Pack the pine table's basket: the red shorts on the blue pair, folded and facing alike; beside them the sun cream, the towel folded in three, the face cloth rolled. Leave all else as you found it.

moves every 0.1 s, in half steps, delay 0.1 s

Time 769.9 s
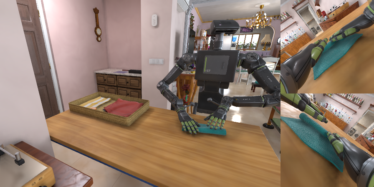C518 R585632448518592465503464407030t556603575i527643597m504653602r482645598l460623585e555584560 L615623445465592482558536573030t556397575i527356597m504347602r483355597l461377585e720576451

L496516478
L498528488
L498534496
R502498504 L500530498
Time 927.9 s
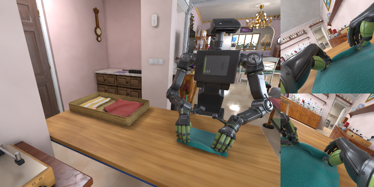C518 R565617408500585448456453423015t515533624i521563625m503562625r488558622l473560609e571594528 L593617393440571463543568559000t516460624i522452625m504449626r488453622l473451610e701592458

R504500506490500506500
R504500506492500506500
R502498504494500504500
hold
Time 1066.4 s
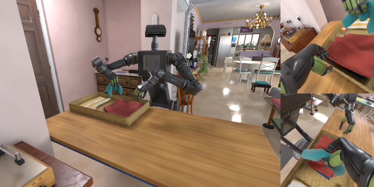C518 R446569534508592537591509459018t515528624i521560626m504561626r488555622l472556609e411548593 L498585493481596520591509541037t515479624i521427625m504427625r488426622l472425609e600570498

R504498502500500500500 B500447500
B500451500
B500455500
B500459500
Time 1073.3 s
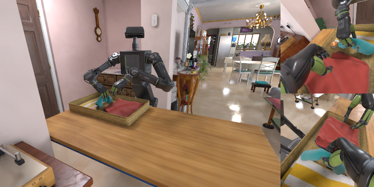C518 R425599544506592539590512458017t515528624i521559625m504561626r488555622l472556609e380563604 L456585516481596520591509541037t515479624i521427625m504427625r488426622l472425609e557570520

R518508494496500492500
R516508494496500494500
R512510496496500494500
R510512498496500492500
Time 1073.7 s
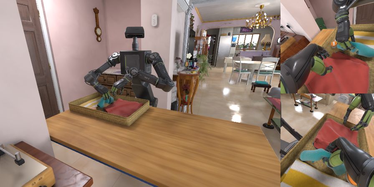C518 R429602542511593536590506457017t515528624i521560626m504561626r488555622l472556609e381566604 L456585516481596520591509541037t515479624i521427625m504427625r488426622l472425609e557570520

R508512498496500490500
R506510498496500492500
R504506500
hold
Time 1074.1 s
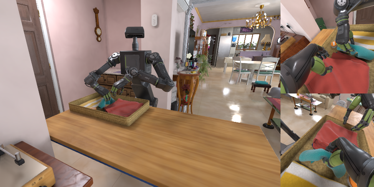C518 R430605541517593534590499457017t515528624i521560626m504561626r488555622l472556609e383568605 L456585516481596520591509541037t515479624i521427625m504427625r488426622l472425609e557570520

hold
hold
R500502502496500498500e496496504
R496506504494500496500
R494508506494500496500
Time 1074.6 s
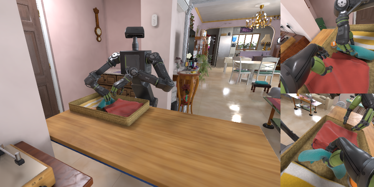C518 R431605541518593532590498457017t515528624i521560626m504561626r488555622l472556609e382568606 L456585516481596520591509541037t515479624i521427625m504427625r488426622l472425609e557570520

R494510506492502496500
R496510506492502496500
R496510506492500496500
R496508504494500496500
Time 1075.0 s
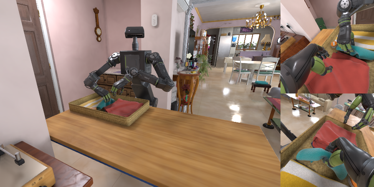C518 R429608542521594527590493457017t515528624i521560626m504561626r488555622l472556609e382569609 L456585516481596520591509541037t515479624i521427625m504427625r488426622l472425609e558570521

R496508506494500496500
R494508506492500496500
R494508506492500496500
R496510506494500496500
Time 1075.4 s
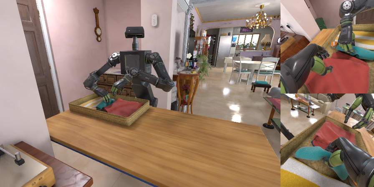C518 R428610542524595522590488457017t515528624i521560626m504561626r488555622l472556609e382571613 L456585516481596520591509541037t515479624i521427625m504427625r488426622l472425609e558570521

R496508504494502498500
hold
R500500502
hold
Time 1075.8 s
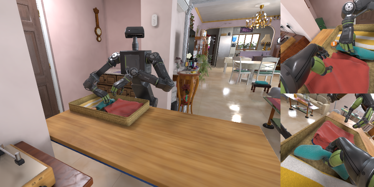C518 R427612543526595518589484457017t515529624i521560626m504561626r488555622l472556609e382572615 L456585516481596520591509541037t515479624i521427625m504427625r488426622l472425609e558570521

hold
R500502502
R500504502498498500500
R502506502
R502506502
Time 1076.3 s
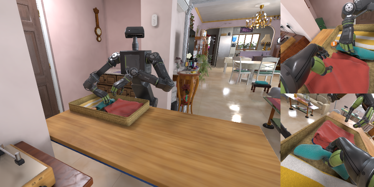C518 R427613543525595518589484458017t515529624i521560626m504561626r488555622l472556609e382572615 L456585516481596520591509541037t515479624i521427625m504427625r488426622l472425609e557570521

R500506502
R500506502498500500500
hold
hold
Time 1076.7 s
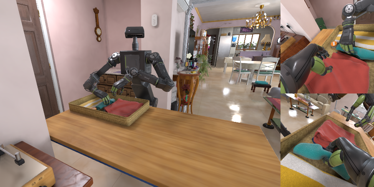C518 R427615543525595517589484458017t515529624i521560626m504561626r488555622l472556609e382572616 L456585516481596520591509541037t515479624i521427625m504427625r488426622l472425609e557570521

hold
R500498502500502502500t500501500i500501500m500501500r500502500l500502500
R498498504t500493501i501510501m500509501r499512501l499511501
R498498504500500502500t500486500i500517500m500512500r500523500l499521501
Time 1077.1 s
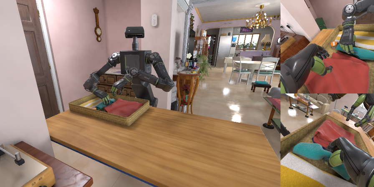C518 R427615543525595517589485457018t515528624i521561626m504562626r488556622l472557609e382572616 L456585516481596520591509541037t515479624i521427625m504427625r488426622l472425609e557570521

R498496502500500502500t500484500i500520500m500517500r500519500l501522500
R500496502500500502500i500514499m500513499l501516499
R500496504500500502500m500509499r500509499l501510499
R498496504502500504500l500505499
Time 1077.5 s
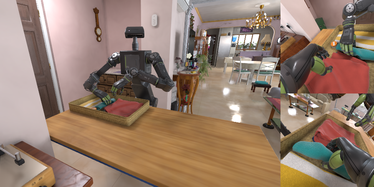C518 R426615543523596517589486457053t515513625i521581626m504580626r487577622l472581610e382572616 L456585516481596520591509541037t515479624i521427625m504427625r488426622l472425609e557570521

R498496502
R498494502
R498494502500500502500
R498494502500500504500
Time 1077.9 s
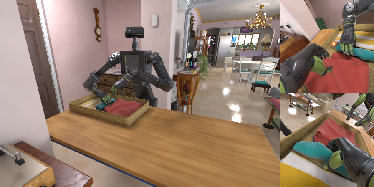C518 R426614544522596518590488457056t515511625i521583625m504582625r487583621l472585609e381572616 L456585516481596520591509541037t515479624i521427625m504427625r488426622l472425609e557570521

R500494502502500504500
R500492504
R500490504
R498488502
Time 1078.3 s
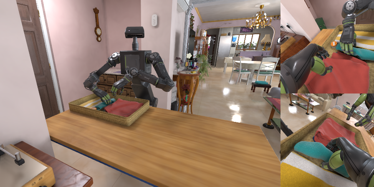C518 R425613544520596519590490457056t515511625i521583625m504582625r487583621l472585609e381571616 L456585516481596520591509541037t515479624i521427625m504427625r488426622l472425609e557570521

R498486502
R500480502
R502474502
R502468502
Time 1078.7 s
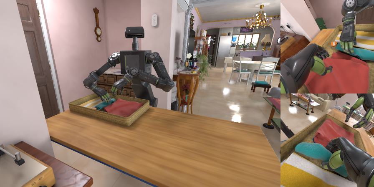C518 R425609544520596519590490457056t515511625i521583625m504582625r487583621l472585609e380570616 L456585516481596520591509541037t515479624i521427625m504427625r488426622l472425609e557570521

R500466502
R498464498500500502500
R496462496
R496460494502500502500
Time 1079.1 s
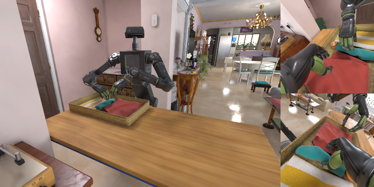C518 R424602544519596519590491457056t515511625i521583625m504582625r487583621l472585609e379568615 L456585516481596520591509541037t515479624i521427625m504427625r488426622l472425609e557570521

R494460496502500504500
R494460494
R494464496502500502500 L502498502
R498476498
